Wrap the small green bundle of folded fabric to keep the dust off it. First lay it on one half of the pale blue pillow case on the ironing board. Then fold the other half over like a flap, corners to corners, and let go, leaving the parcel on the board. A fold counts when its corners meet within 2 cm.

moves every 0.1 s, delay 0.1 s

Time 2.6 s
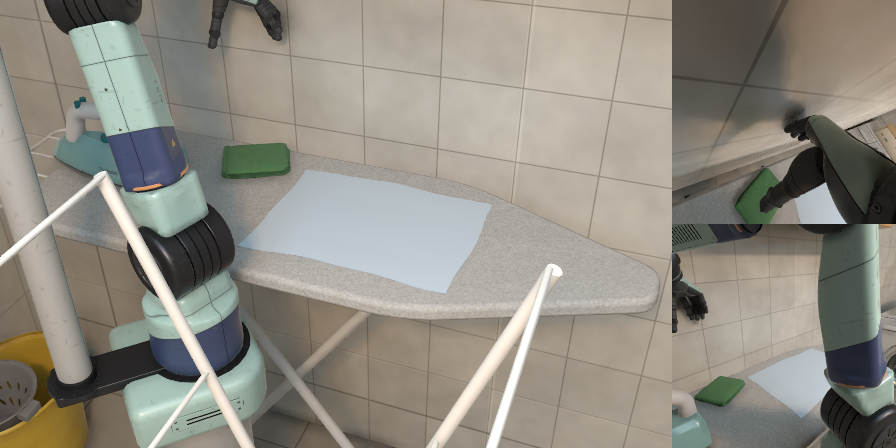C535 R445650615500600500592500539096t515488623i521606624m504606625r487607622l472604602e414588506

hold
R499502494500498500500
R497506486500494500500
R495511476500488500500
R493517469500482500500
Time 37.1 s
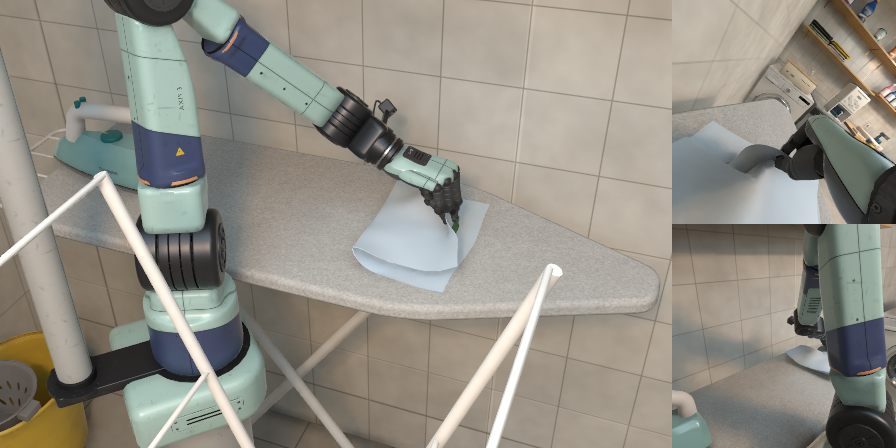C535 R534692525532594487587466464000t514542625i517552626m507545563r490543556l478542551e431587508

R507501497504500508500t501493499i500505499m500499506r500498505l500499503
R508500497504500509500t501477500i499523500m500497508r500496507l501498507
R508500496504500510500t501475500i499523500m500500506r500498507
R508500497504500510500i499520500m500500503
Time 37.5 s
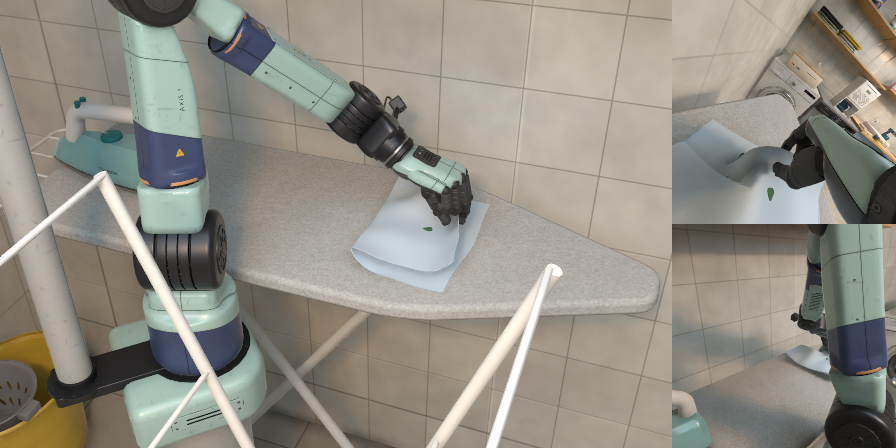C535 R536693524523597490589475462011t515528625i516565626m507542570r490540562l479539556e432587507

R508501496504500510500t500493500i499507500m500501504r500500502l500500502
R508501497505500509500t500499500r500500502
R508501496505500509500l500500501
R508501497505499509500
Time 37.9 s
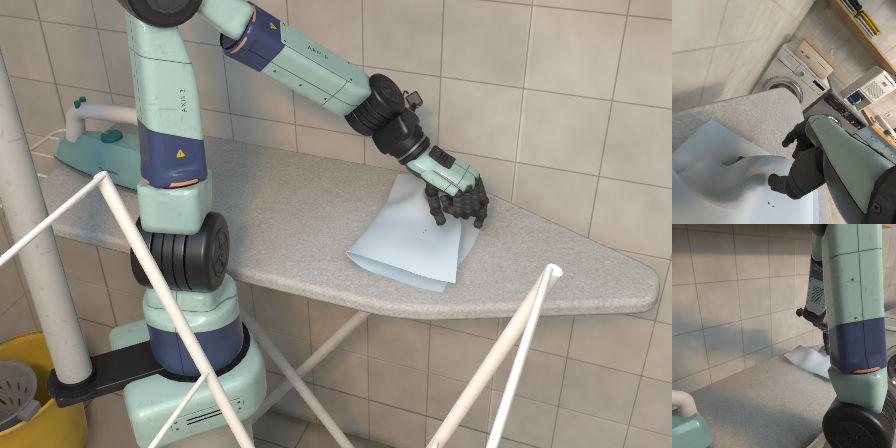C535 R538693523512599495591487461029t515516624i515577626m507543574r490540566l479539559e434587507

R508500497504500509500
R507500497504500508500
R505500498502500506500
hold
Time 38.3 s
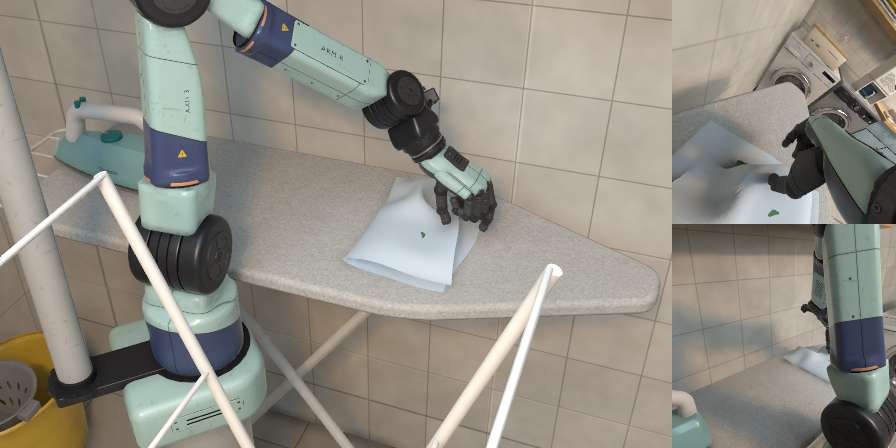C535 R540693523502600500592498461029t515516624i515577626m507544574r490540566l479539559e437587508

hold
hold
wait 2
R501496508500497498500
R503492516499494496500
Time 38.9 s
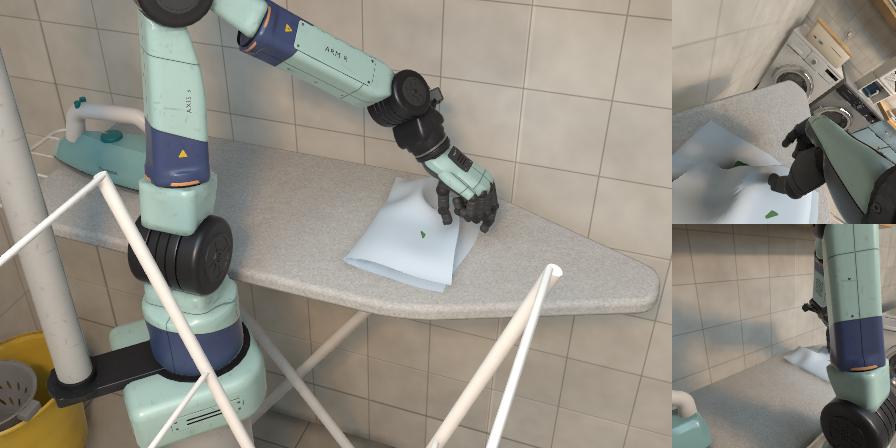C535 R540694523500600500592500462029t515516624i515577626m507544574r490540566l479539559e438587508

R504490528498489494500
R505491535498487492500
R504494541498484491500
R504499542498484490500
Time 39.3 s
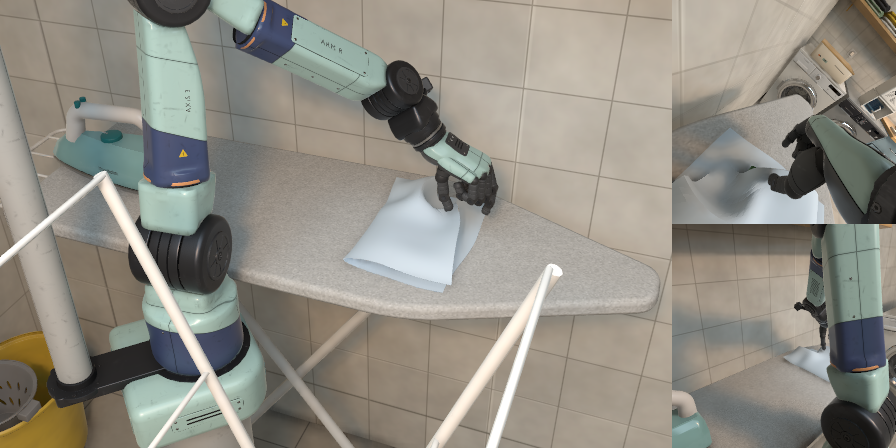C535 R542691531507600498596493473029t515516624i515577626m507544574r490540566l479539559e437587508

R503506540498484490500
R502514536498485491500
R501519526499488494500
R500521516500492496500
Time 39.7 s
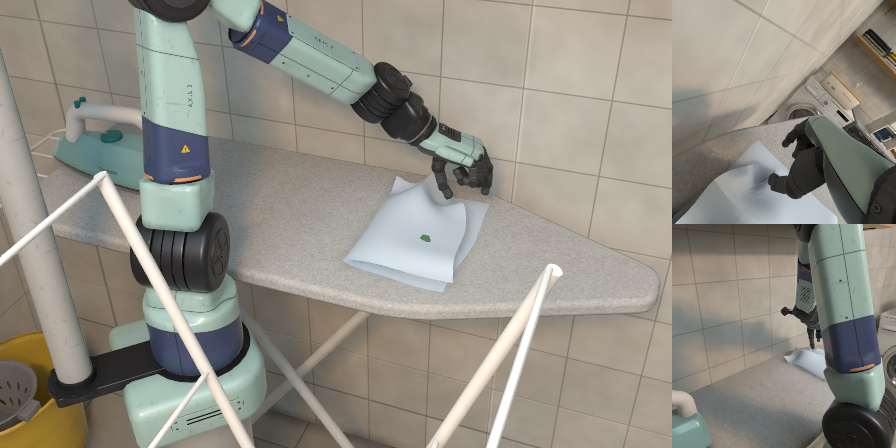C535 R543693544518598498598482491029t515516624i515577626m507544574r490540566l479539559e436588514

R500515507
hold
R500502500
hold
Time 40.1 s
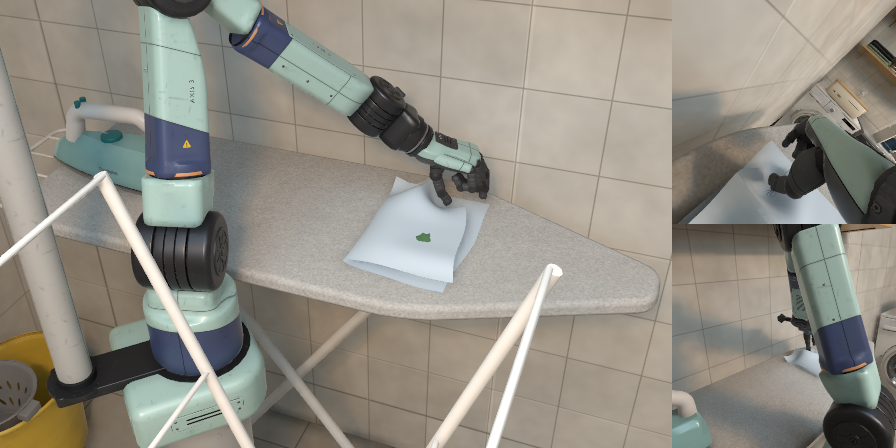C535 R543697547520598499598480496029t515517624i515577626m507544574r490540566l479539559e436591523

hold
hold
R501501502
R501502504
R501503505
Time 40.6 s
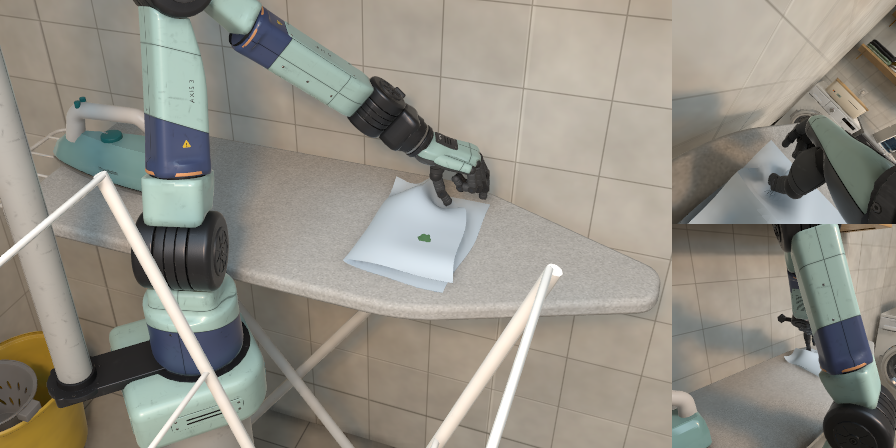C535 R543697547521598500598479495029t515517624i515577626m507544574r490540566l479539559e436591523

R501504505499500499500
R501505504
R501505503
hold
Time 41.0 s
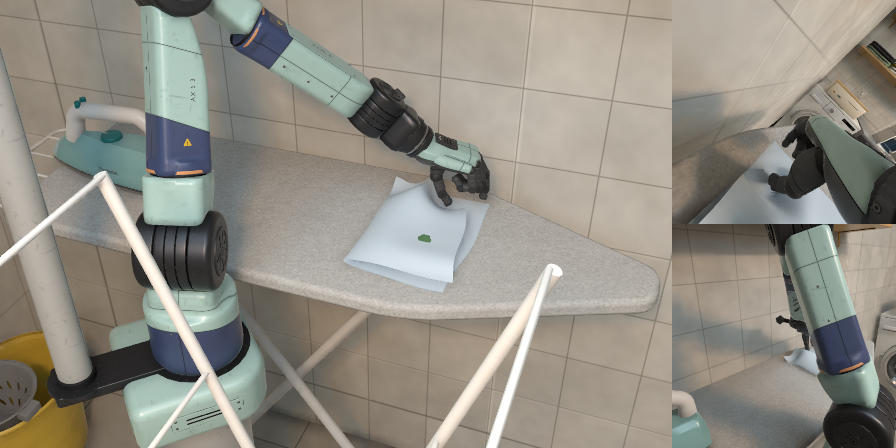C535 R543699549521598499598479496029t515517624i515577626m507544574r490540566l479539559e436592526

R500502501
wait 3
R500501500
R501502500
R503502500
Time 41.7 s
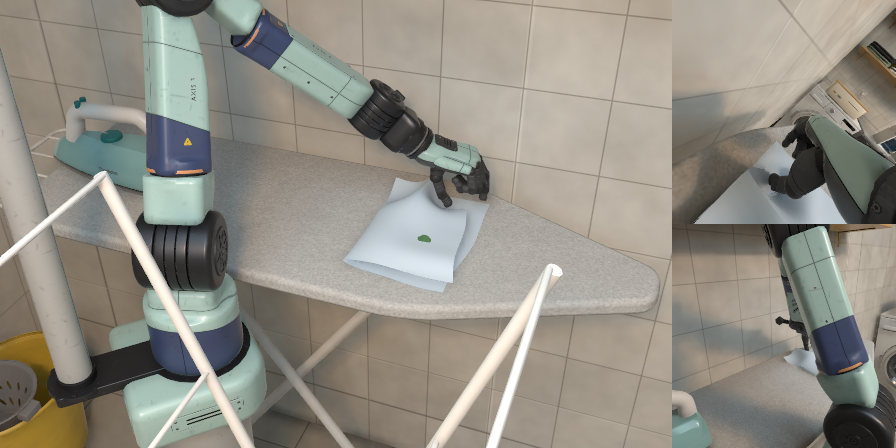C535 R543699549521598499598479496029t515517624i515577626m507544574r490540566l479539559e435593528

R505501500
R508501500
R510502500t501502500
R512502500
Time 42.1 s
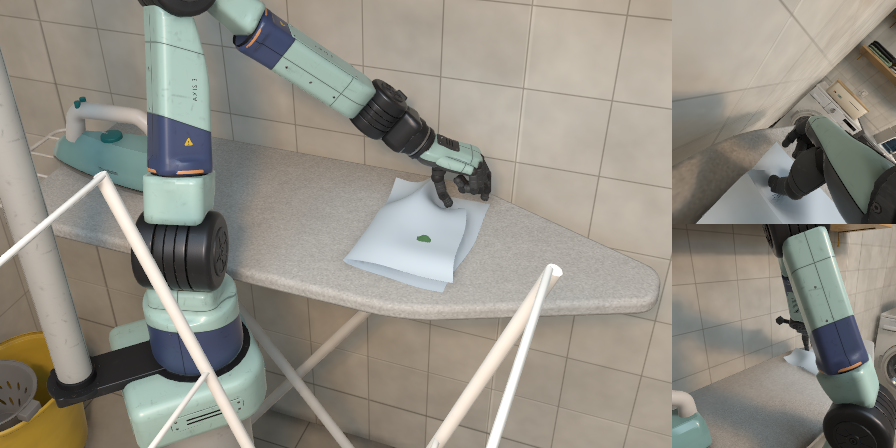C535 R544700549521598499598479496031t514515624i515577626m507544574r490540566l479539559e437593528

R512502501t501504500
R510502501t502505500
hold
Rt502505500
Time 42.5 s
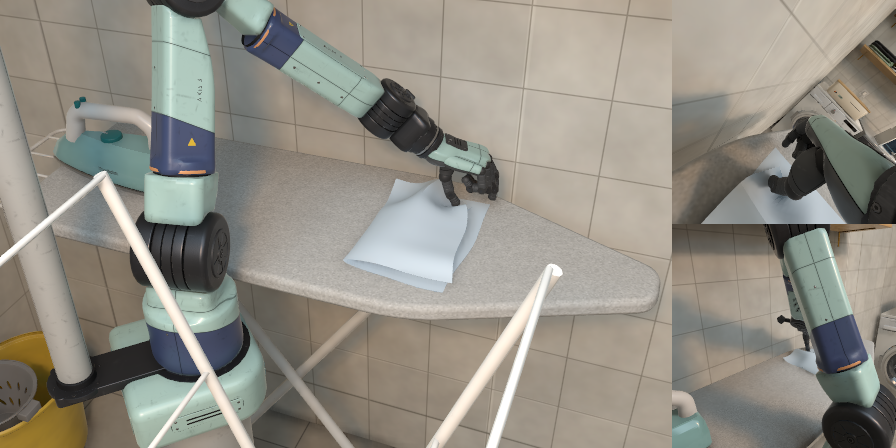C535 R548700550521598499598479496031t514514624i515577626m507544574r490540566l479539559e439594528

Rt502505500
hold
Rt502505500
hold
R503501500
R506501499t502504500
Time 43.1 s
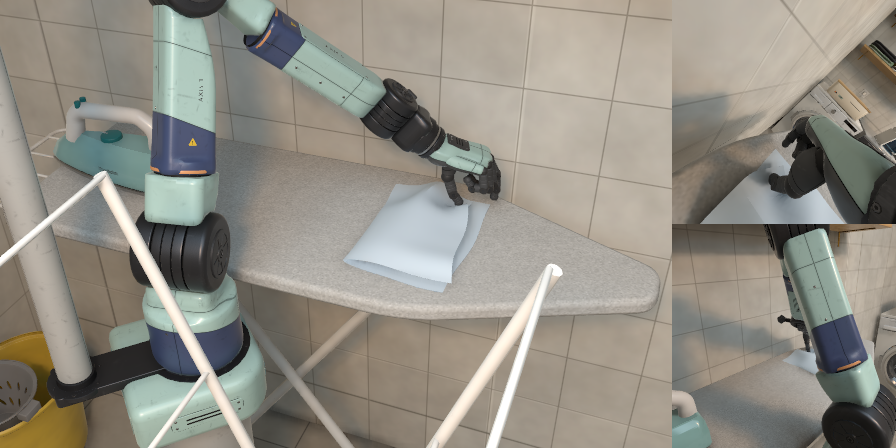C535 R548700550521598499598479496029t515517624i515577626m507544574r490540566l479539559e440594529

R509501499
R511501498
R512501498
R511501499t500501500
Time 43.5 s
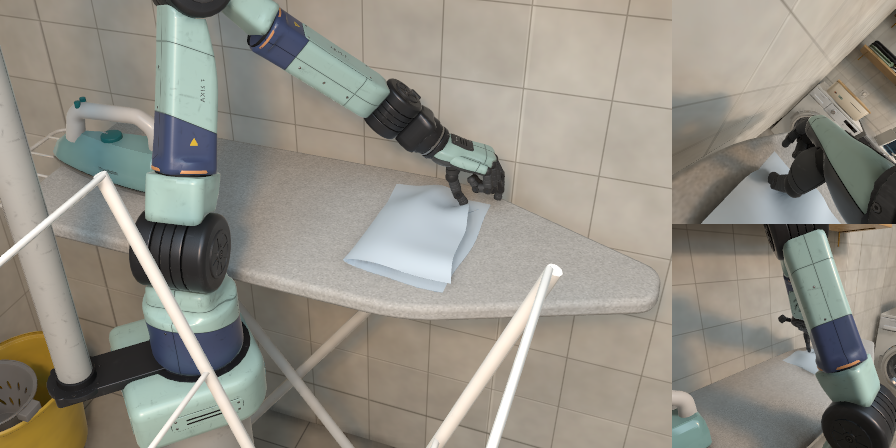C535 R550700549521598499598479496027t516519625i515577626m507544574r490540566l479539559e441594529

R508501499
hold
Rt499501500
Rt499500500
